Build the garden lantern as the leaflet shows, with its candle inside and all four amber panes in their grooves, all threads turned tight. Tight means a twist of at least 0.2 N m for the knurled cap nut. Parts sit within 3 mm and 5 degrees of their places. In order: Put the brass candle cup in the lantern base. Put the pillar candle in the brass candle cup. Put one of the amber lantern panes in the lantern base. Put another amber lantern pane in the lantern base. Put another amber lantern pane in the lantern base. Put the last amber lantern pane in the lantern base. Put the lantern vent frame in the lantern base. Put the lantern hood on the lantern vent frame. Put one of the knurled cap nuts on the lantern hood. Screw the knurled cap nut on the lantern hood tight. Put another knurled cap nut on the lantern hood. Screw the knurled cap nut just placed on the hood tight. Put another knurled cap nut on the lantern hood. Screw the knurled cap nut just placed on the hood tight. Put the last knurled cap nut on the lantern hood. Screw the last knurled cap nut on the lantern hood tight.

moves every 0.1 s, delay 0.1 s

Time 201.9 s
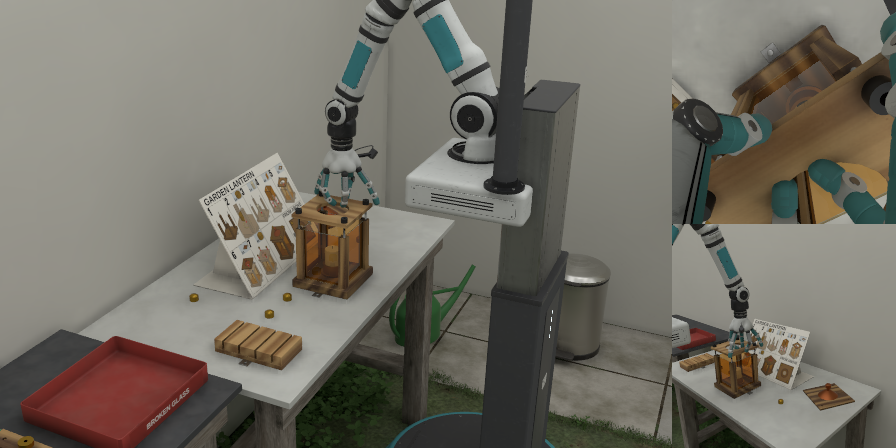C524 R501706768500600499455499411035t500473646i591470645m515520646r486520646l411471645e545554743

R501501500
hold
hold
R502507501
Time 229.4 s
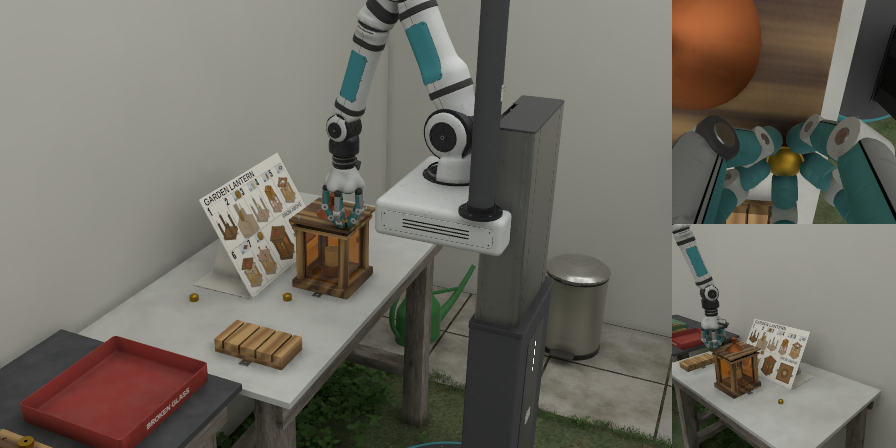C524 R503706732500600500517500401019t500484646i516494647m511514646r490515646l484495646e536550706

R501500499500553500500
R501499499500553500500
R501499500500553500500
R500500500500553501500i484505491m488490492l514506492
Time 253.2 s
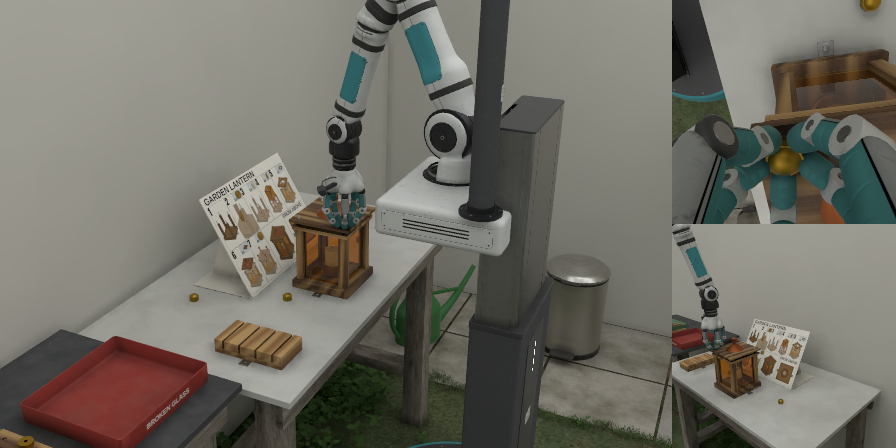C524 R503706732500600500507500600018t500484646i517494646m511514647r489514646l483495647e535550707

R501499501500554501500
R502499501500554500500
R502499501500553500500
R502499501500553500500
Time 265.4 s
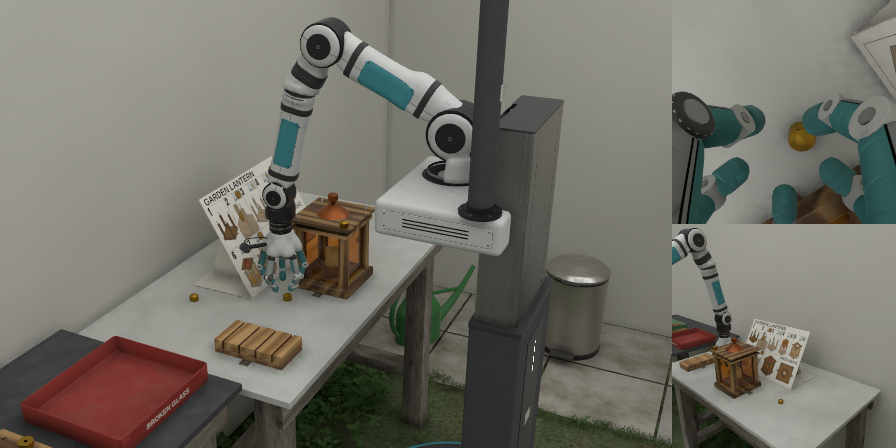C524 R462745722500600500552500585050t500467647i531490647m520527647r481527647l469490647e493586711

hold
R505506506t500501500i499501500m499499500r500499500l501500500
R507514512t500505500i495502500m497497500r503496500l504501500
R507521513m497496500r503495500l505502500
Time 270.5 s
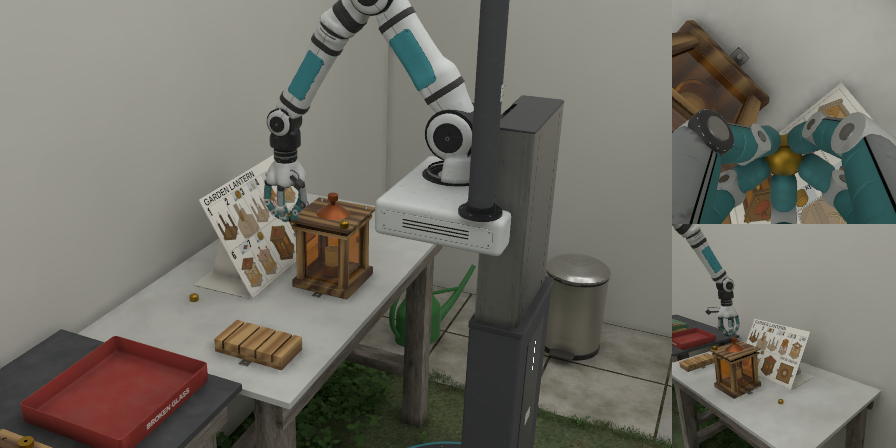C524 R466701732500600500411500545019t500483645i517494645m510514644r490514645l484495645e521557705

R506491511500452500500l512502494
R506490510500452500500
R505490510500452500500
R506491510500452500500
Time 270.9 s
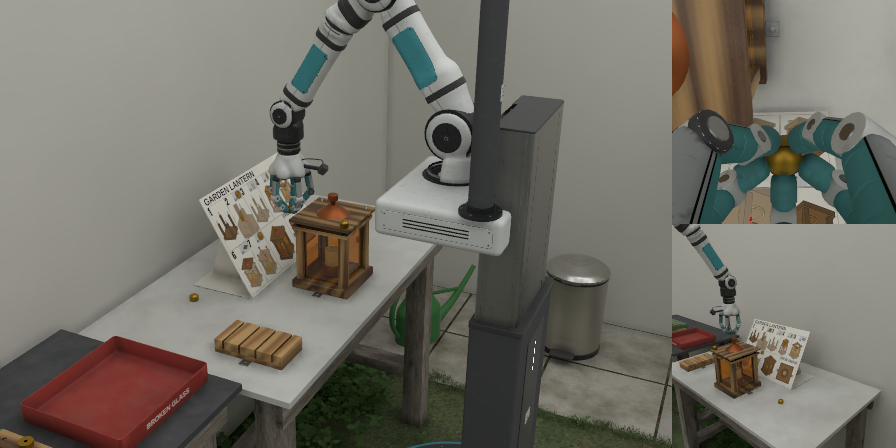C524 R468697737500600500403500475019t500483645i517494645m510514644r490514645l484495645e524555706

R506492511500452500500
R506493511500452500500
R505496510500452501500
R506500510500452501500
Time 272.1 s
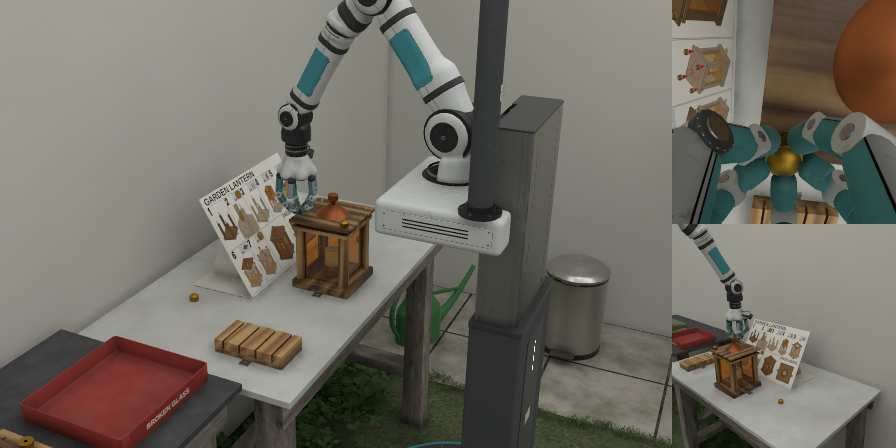C524 R472703747500600500531500405019t500483645i517494645m510514644r490514645l484495645e523558713

R501499500
R501499500500500500500
hold
hold
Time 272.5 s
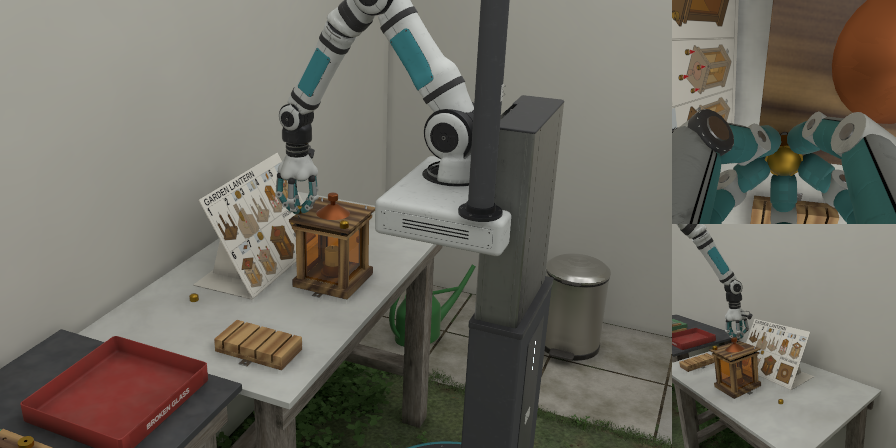C524 R473703747500600500531500405019t500483645i517494645m510514644r490514645l484495645e523558712

hold
R501500500
R500501500
R500503500
R501505500
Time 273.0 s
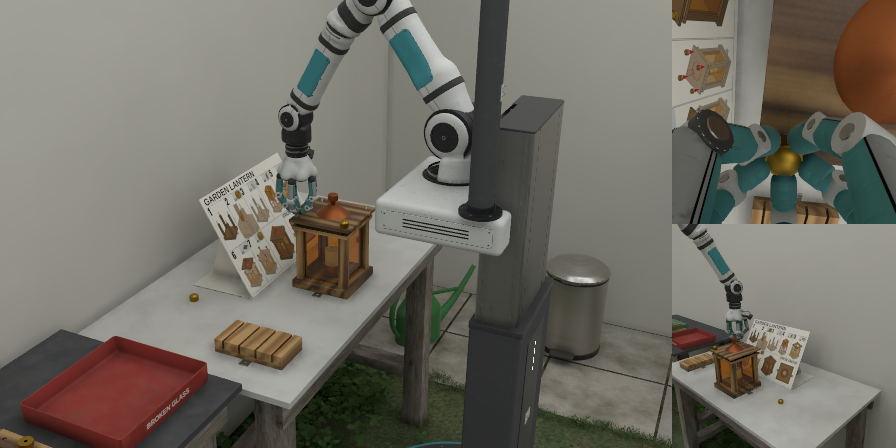C524 R472703747500600500531500405019t500483645i517494645m510514644r490514645l484495645e523558713

R501505500
R501504500
R501503500
R501499500
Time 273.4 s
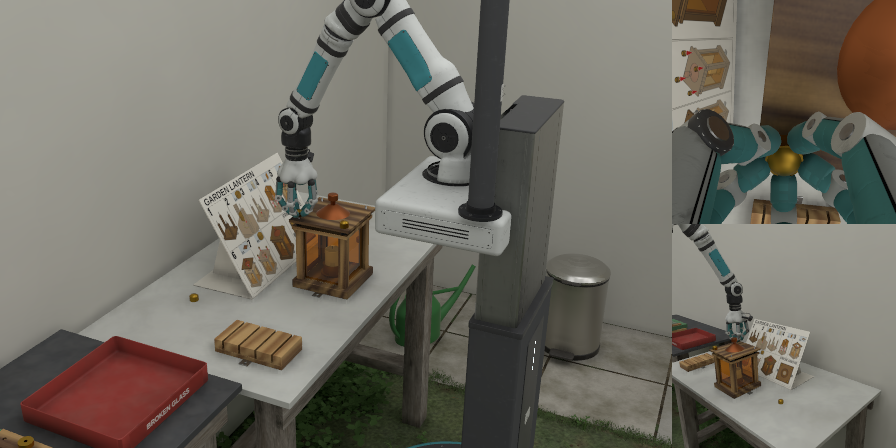C524 R472705747500600500531500405019t500483645i517494645m510514644r490514644l484495645e521559713

hold
hold
hold
hold
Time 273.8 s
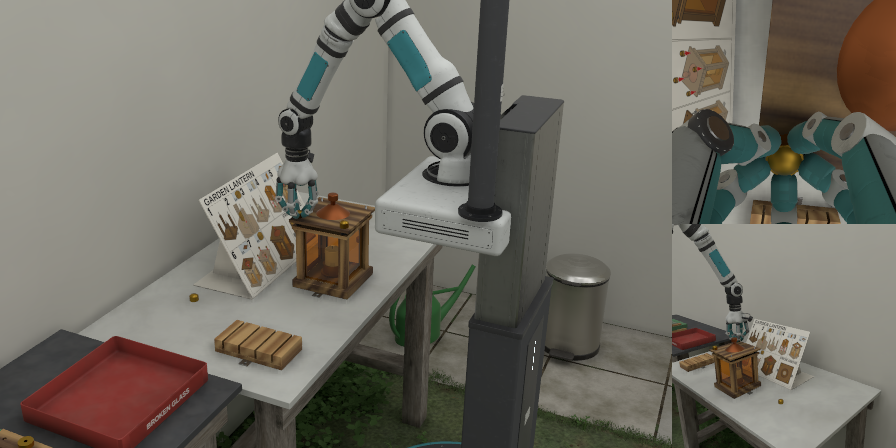C524 R472705747500600500531500405019t500483645i517494645m511514645r490514645l484495645e521560714

hold
R501499500499522500500
R501499500499544500500
R501499500500552500500
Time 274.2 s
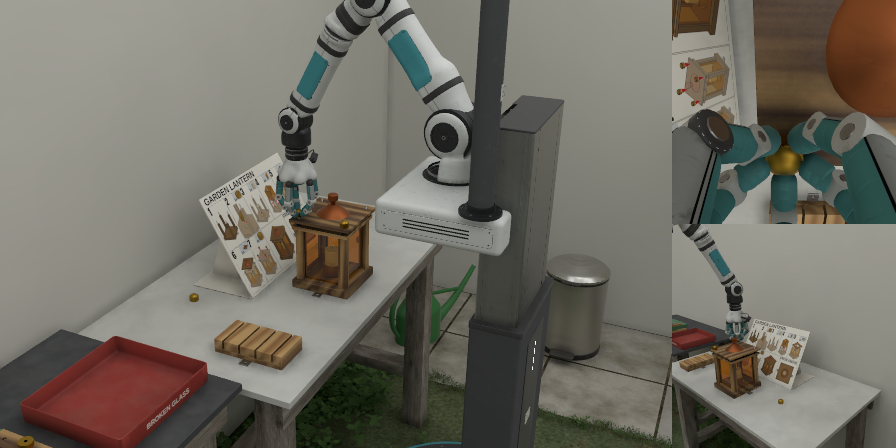C524 R472705747500600500509500400019t500483645i517494645m511514645r490514645l484495645e521559714

R501499500500552500500
R501499500500553500500
R501499500500553500500
R501499500500553500500
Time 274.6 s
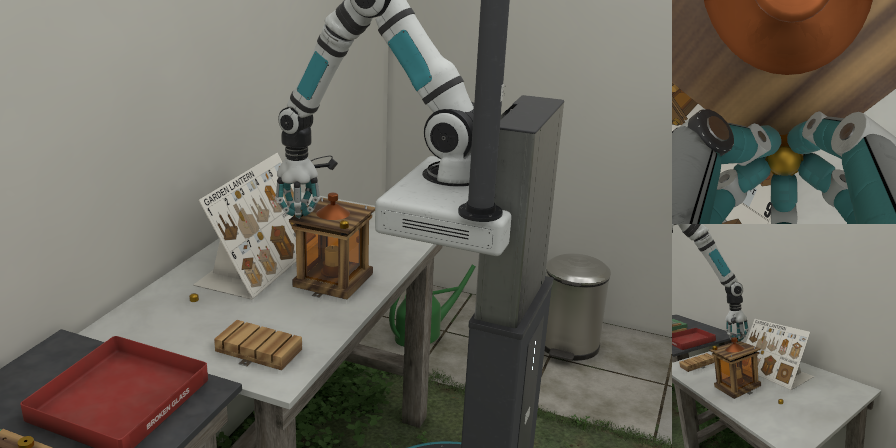C524 R472705747500600500436500424019t500483645i517494645m511514645r490514645l484495645e521559714

R501499500500553500500
R501499500500553500500
R501499500500553500500
R501499500500553500500t500506497i487506492m494493495
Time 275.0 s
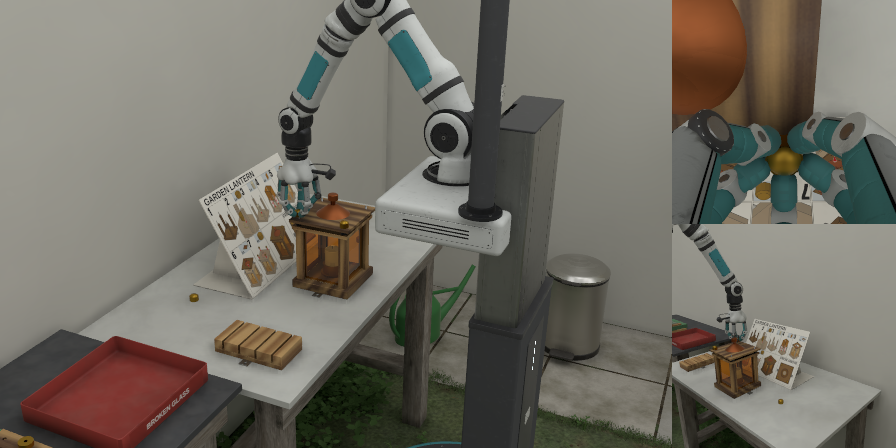C524 R472705747500600500400500492019t500483645i517494645m511514645r490514645l484495645e521559714

R501499500500553500500
R501499500500553500500
R501499500500553501500
R501499500500553501500
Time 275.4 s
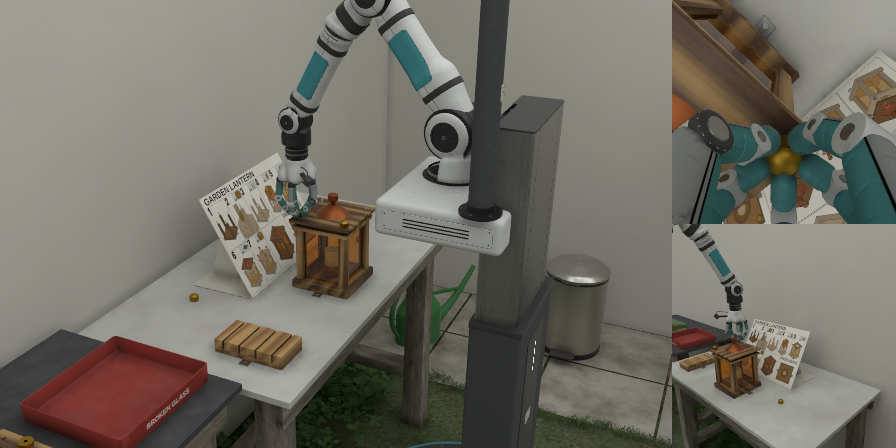C524 R472705747500600500425500566019t500483645i517495645m510514645r490514645l484495645e521559713

R501499500500553500500
R501499500500552500500
R501499500500552500500
R501499500500553501500
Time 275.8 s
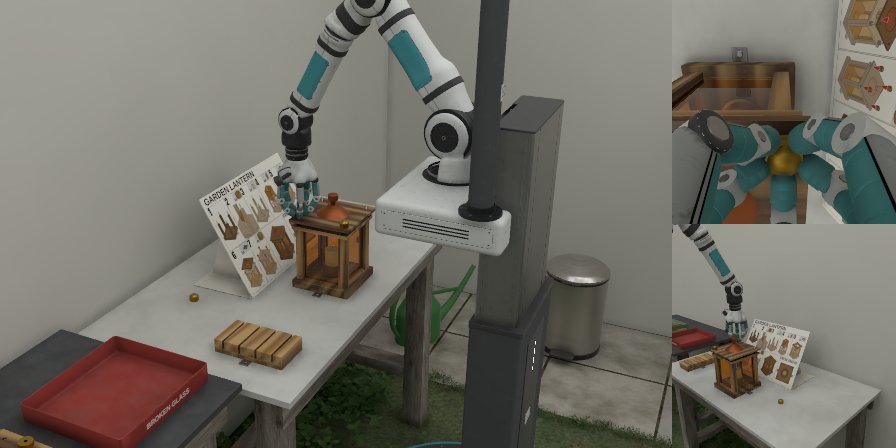C524 R472705747500600500494500600019t500483645i517495645m510514645r490514645l484495645e521559713

R501499500500553501500
R501499500500553500500
R501499500499553500500
R501499500500553500500
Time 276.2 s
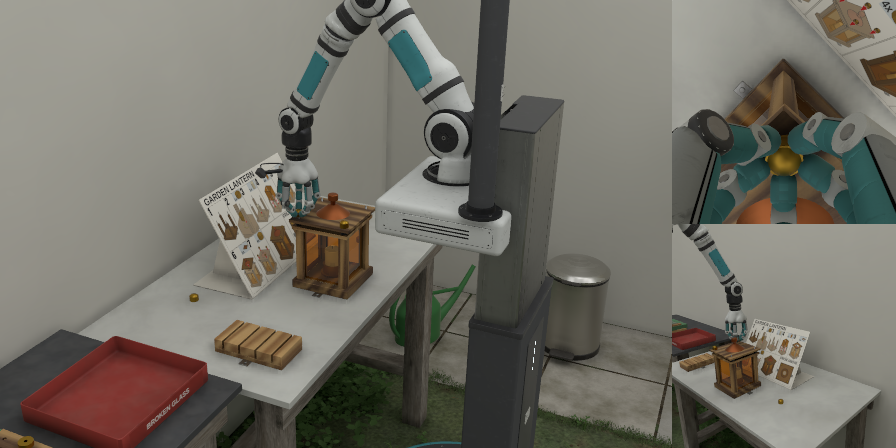C524 R472705747500600500567500574019t500483645i517495645m510514645r490514645l484495645e521559713

R502499500500553500500
R501499500500552500500
R501499500500552500500i487505492r509492494l512503493
R501500500500552500500
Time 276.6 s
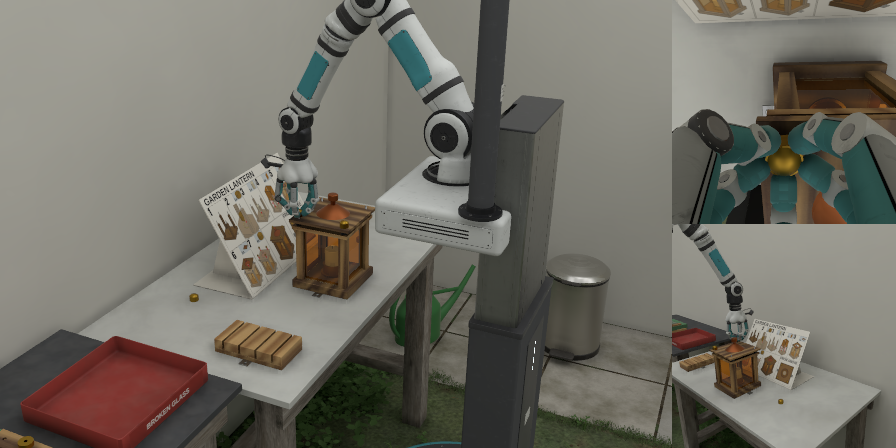C524 R472705747500600500600500505019t500483645i517495645m510514645r490514645l484495645e521559714

R502499500500537500500
R502499500500516500500
hold
hold
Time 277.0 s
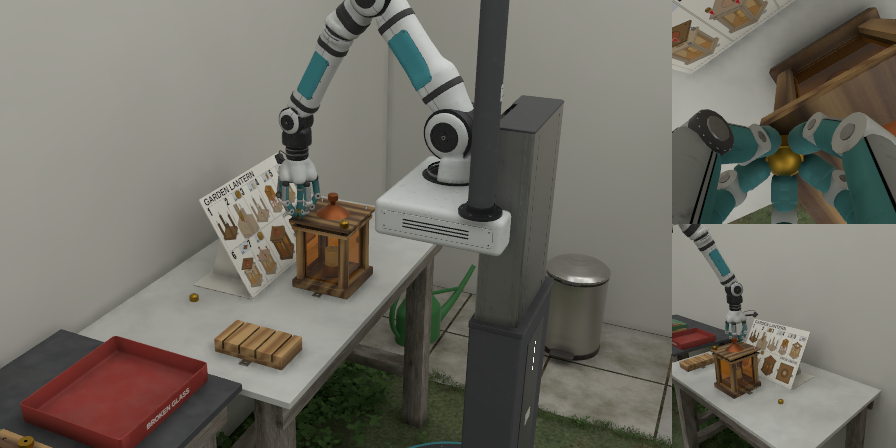C524 R473705747500600500593500462019t500483645i517495645m510514645r490514645l484495645e522559714

hold
Rt500505498i488504493m495493496r508493495l511502494
Rt500502499i494502497m498497498r503497498l505501497
R501499500500499500500t500499500i500501500m500501500r499500500l499500500
R501499500500494500500i501500500
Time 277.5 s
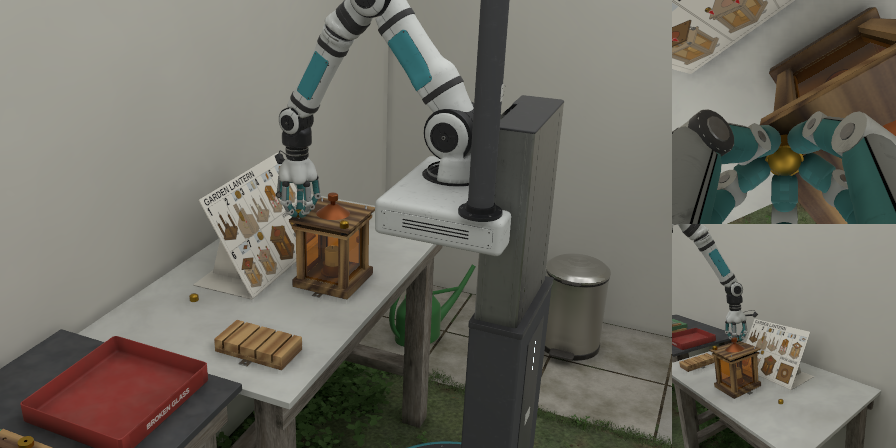C524 R473705747500600500593500463020t500482645i518494645m511514645r490515645l483495645e521559714

R501500500500477500500m500501500r500501500
R501500500500458501500t500499500i501500500m501500500l500500499
R501499501500449501500t500498500i502499500m501501500r500502500l499499500
R501499501500447500500t500494500i505498500m504505500r497505500l494498500
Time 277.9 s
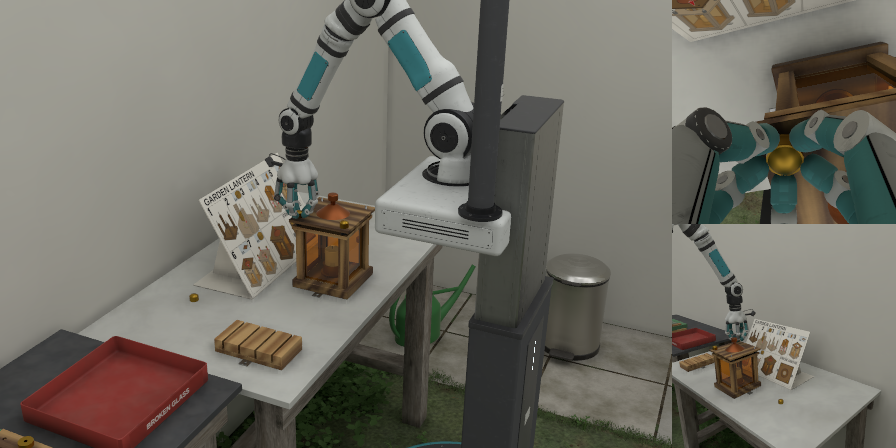C524 R472705747500600500600500505023t500481645i519494645m512516645r488516645l482495645e521560714

R501499500500447500500t500493500i506498500m505506500r496506500l492497501
R502499500500447500500t500494501i505498501m504505501r496505501l492498501
R502499500500447500500i504499501l495498501
R501500500500447500500t500498501l498499501
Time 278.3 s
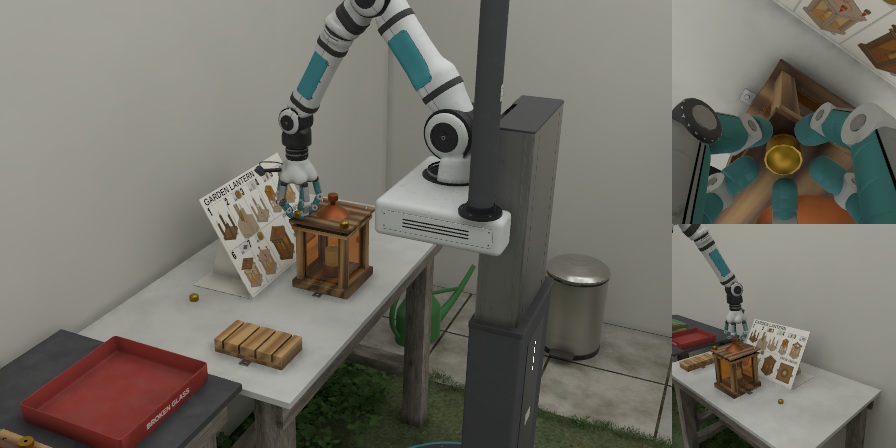C524 R473705747500600500566500575037t500474645i525492646m516521646r485522646l474492646e521559714

R501500500500447501500t500499501
R501499500500447501500m500501501
R501499500500448500500
R501499500500447500500
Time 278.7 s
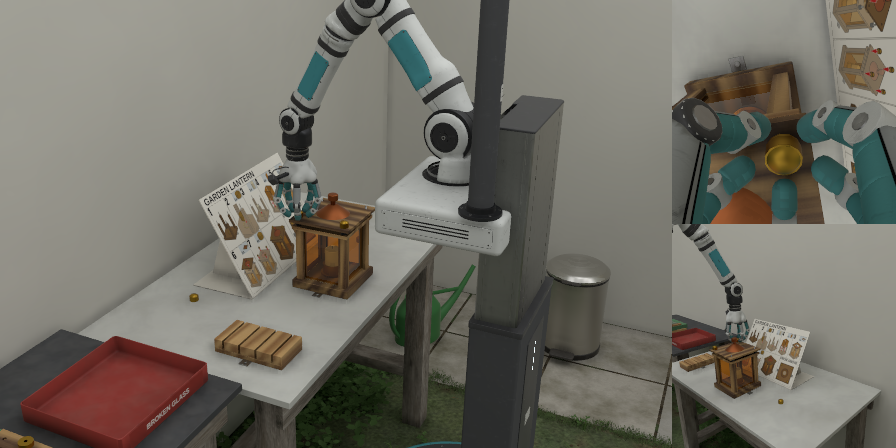C524 R472705747500600500493500600039t500472647i526492646m516522646r484522646l473491646e521559714

R501500500500447500500
R501500501500447500500
R501499500500447500500
R502499500500447500500
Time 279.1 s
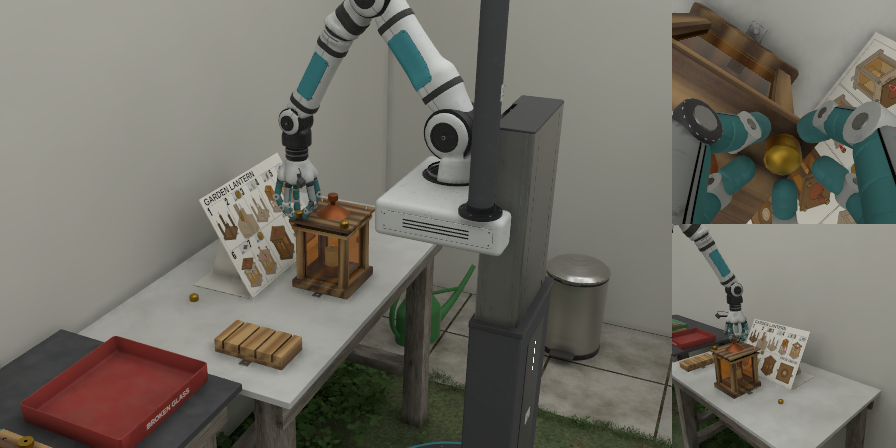C524 R472705747500600500424500565039t500472647i526492646m516523647r484522646l473491646e521560714

R502499500500447500500
R501500500500448500500
R501500500500448500500
R501499500500447501500
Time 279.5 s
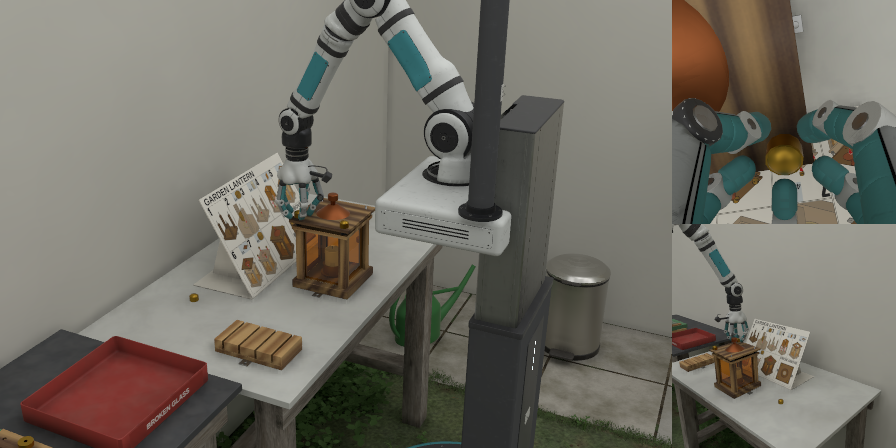C524 R472706747500600500400500492039t500472647i526492646m516523647r484522646l473491646e521560714

R501499500500447501500
R501499500500447500500
R501499500500447500500
R501500500500447500500
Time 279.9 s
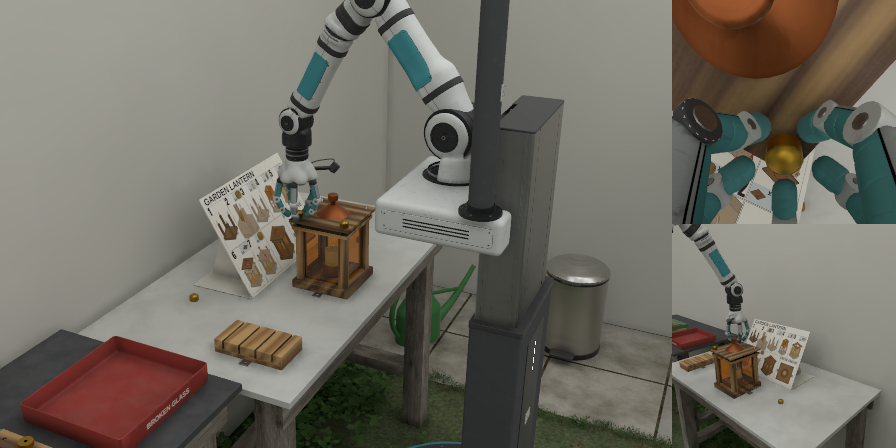C524 R472705747500600499436500423039t500472647i526492646m516523647r484522646l473491646e521560714

R502500500501447500500
R502499500501447501500
R501499500500447501500
R501499501500447500500
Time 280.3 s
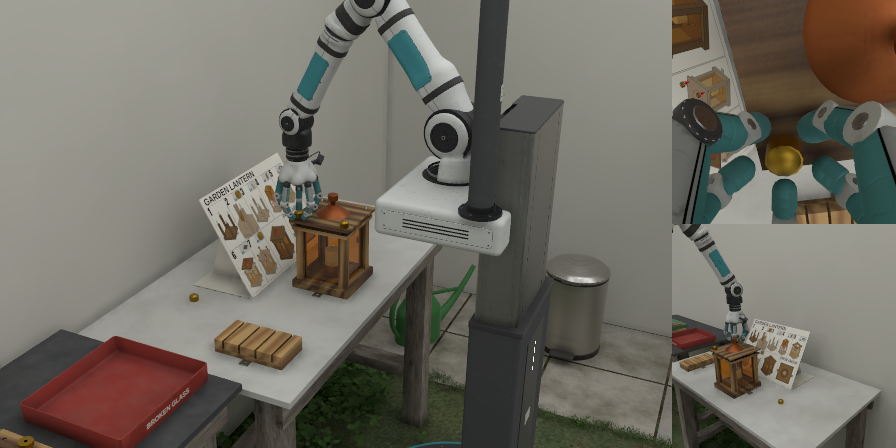C524 R473706747500600500510500401039t500472647i526492646m516523647r484522646l473491646e521560714

R501499501500448500500
R501499500500461500500
R501500500500482500500
hold
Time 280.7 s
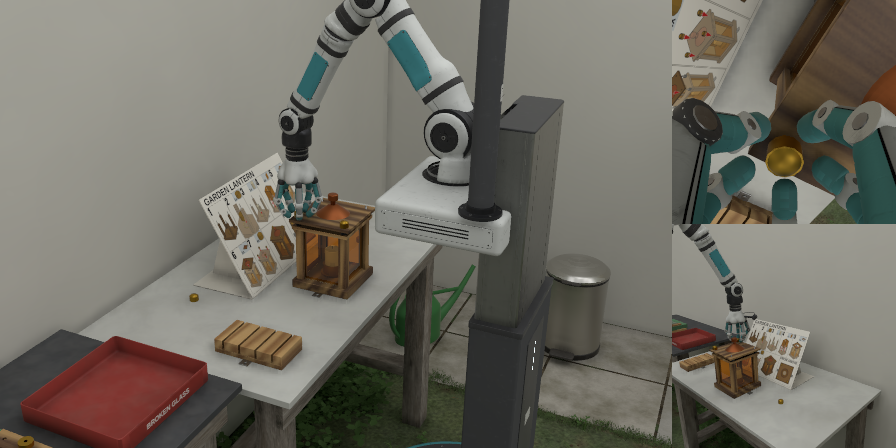C524 R472706747500600500568500427039t500472647i526492646m516523647r484522646l473491646e521560714

hold
Rm500499499
R502499500500501500500t500504500i497501500m498496499r501498500l503501500
R502499500500505500500t500507500i494502500m496493500r503495500l507502500
R501499500500523500500t500510500i491503500m494492500r505492500l510503500
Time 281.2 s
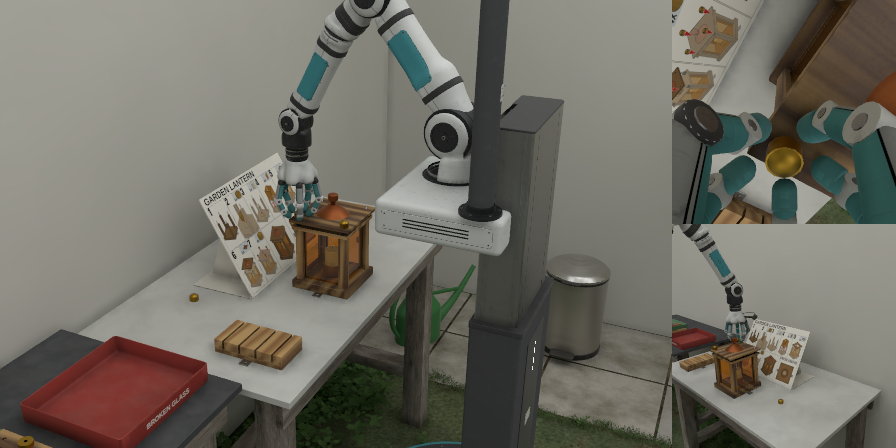C524 R473706747500600500568500426036t500474647i525492646m515521646r485522646l474491647e521560714

R501499500500542500500t500511500i489503500m493491500r506491500l511504500
R501499500500551500500t500502499i498501499m498498499r501498499l503501499
R501499500500553500500t500504497i494502496m495494496r504495496l506502496
R501500500500553500500t500508495i489504493m491490492r507491493l512503493
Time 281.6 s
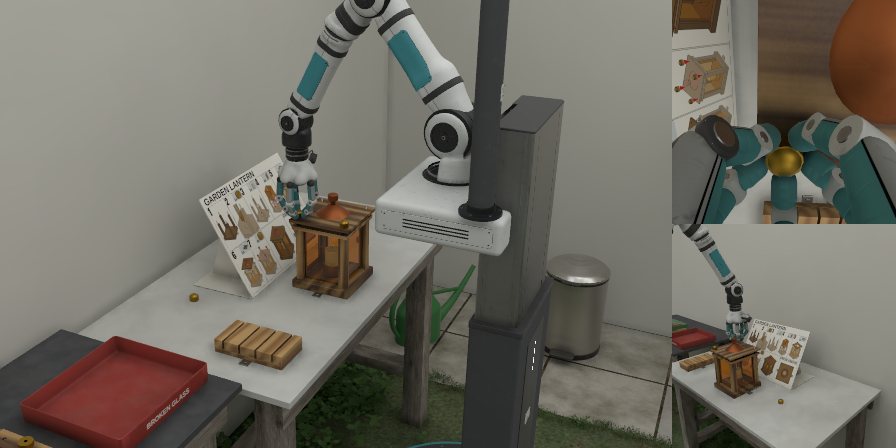C524 R473706747500600500513500401022t500482647i518494647m512515647r489516647l482494647e521560714

R501499500500553500500t500510495i487504493m489488491r508489493l514504492
R501499500500553500500i489504494l512504493
R501499500500554500500i489503494
R501498500500554500500m489490492
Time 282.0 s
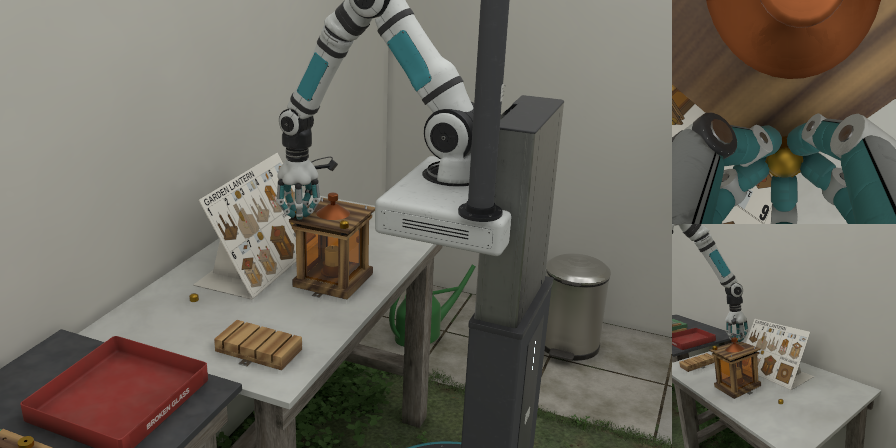C524 R473706747500600500438500422019t500483646i516495645m512514646r490514645l484494645e521560714

R501498500500553500500
R501499500500553500500
R500499500500553500500
R500498500500553500500
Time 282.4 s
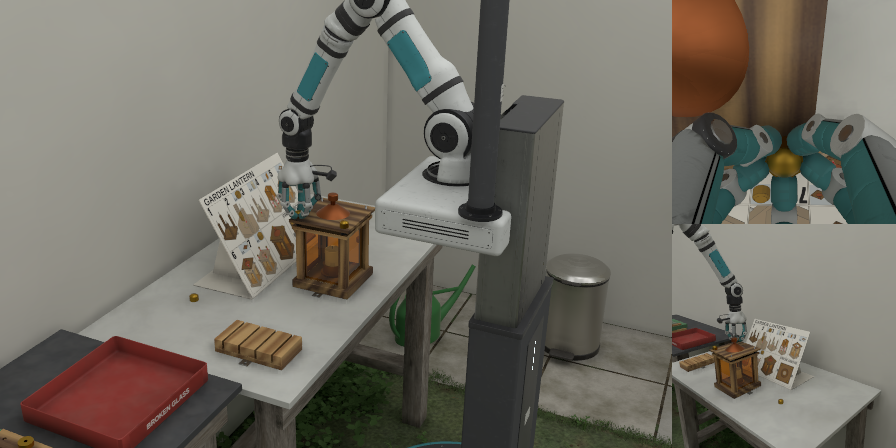C524 R473706747500600500401500490019t500483646i516495645m512514646r490514645l484494645e521560714

R501498500500553500500
R501499500500553501500
R501499501500553501500
R501498501500553500500
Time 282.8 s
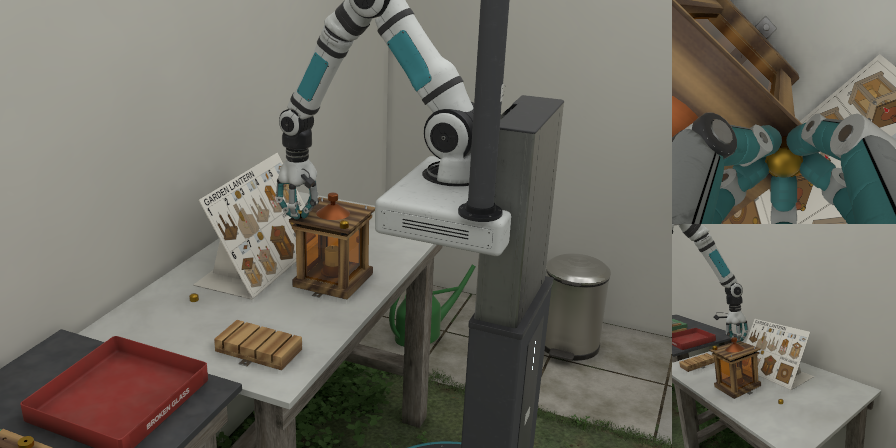C524 R473706747500600500423500564019t500483646i516495645m511514646r490514645l484494645e521560714

R501498501500553500500
R501499501500553500500
R501498501500553500500
R501498501500553500500t500509495m488491492l511505494
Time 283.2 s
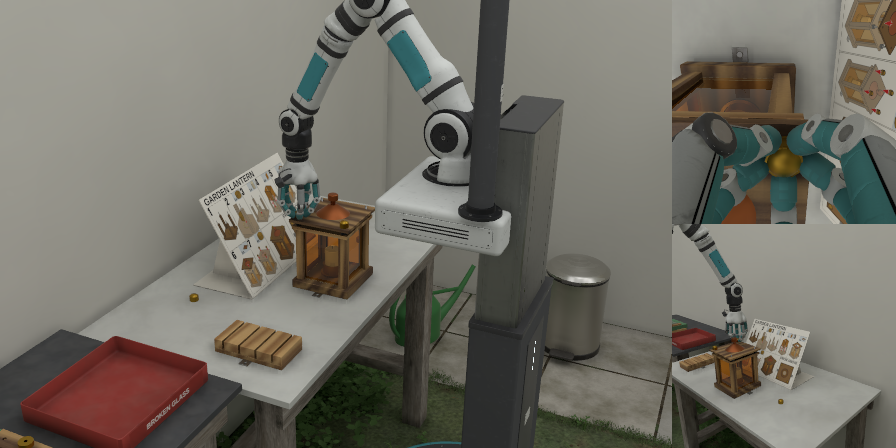C524 R472706747500600500492500600019t500483646i516495645m511514646r490514645l484494645e521560714

R501499501500553500500
R502498500500553500500
R502498500500553500500
R502499500500553500500
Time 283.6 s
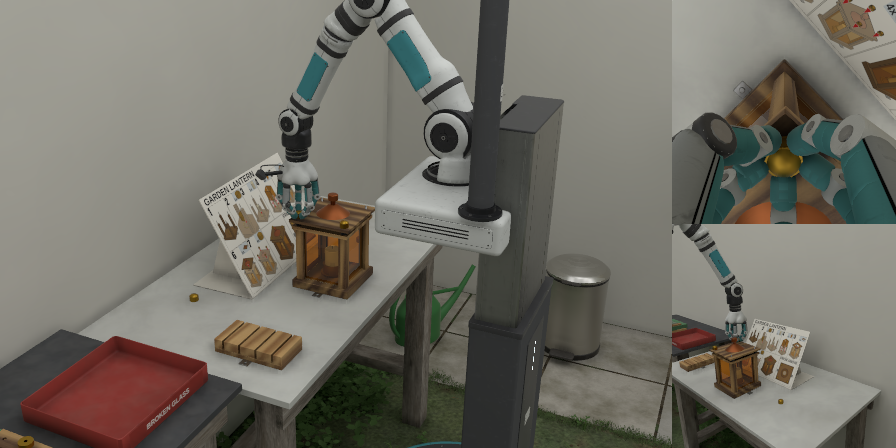C524 R472706747500600500565500576019t500483646i516495645m511514646r489514645l483494646e521560714

R502499500500553500500
R502498500500553500500
R502498500500554500500i490502495
R502499500500553500500
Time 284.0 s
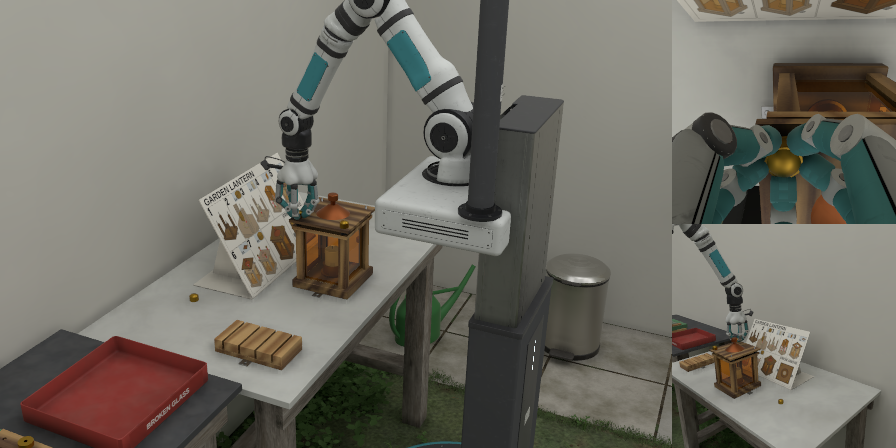C524 R472706747500600500600500506019t500483646i516495645m511514646r489514645l483494646e521560714

R502498500500539500500
R502498500500518500500
hold
hold
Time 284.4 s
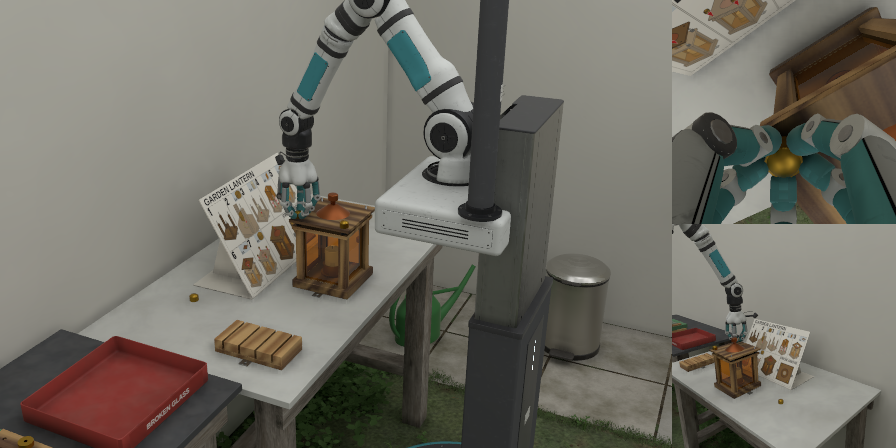C524 R472706747500600500592500461019t500483646i516495645m511514646r489514645l483494646e521560714

Rt500507497i493501497m491493495r505493496l508504496
R501498500500498500500t500502499i498500499m497498499r502498499l502501499
Rt500499500i501500500m500501500r500501500l499500500
R501499500500495500500r500501500
R501499500500477500500t500499499m500501499r500501499
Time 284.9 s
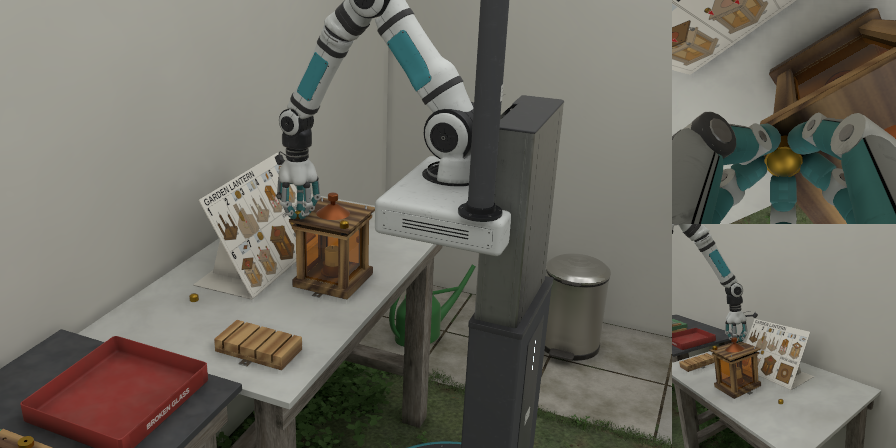C524 R472706747500600500593500463022t500482646i517495646m512515646r488515646l482493646e521560714

R501499499500457500500i501499499m501501499r500501499l499500499
R501499500500448500500t500497500i503498500m502503500r498503500l497499500
R502499500500447500500t500496500i504498500m503503500r498504500l496499500
R502499500500447501500t500496500i503499500m502502500r498503500l497499500
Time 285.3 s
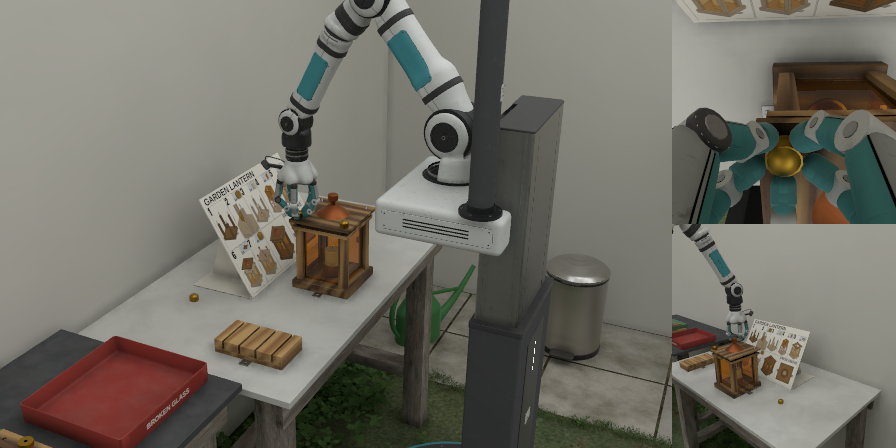C524 R472706747500600500597500525026t500480646i519494645m513517646r487517645l480493646e521560714

R501499500500447501500t500497500i502499500m501502500r499501500l498500500
R501499500500448500500t500498501i501499501m501502501r499501501
R501500500500447500500i502499501l498500501
R501500500500447500500t500499501
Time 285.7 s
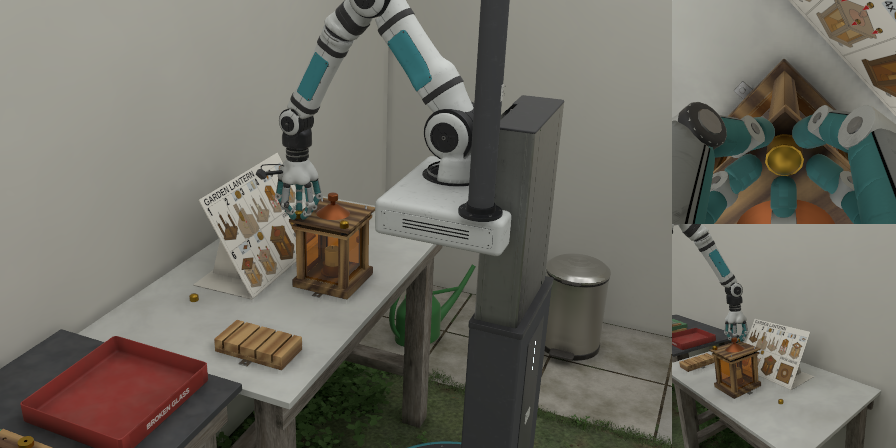C524 R473706747500600500551500586032t500476646i522493646m514519646r486519646l478492646e521560714

R501499500500447500500
R501499500500447500500
R501499501500447500500
R501499500500447500500
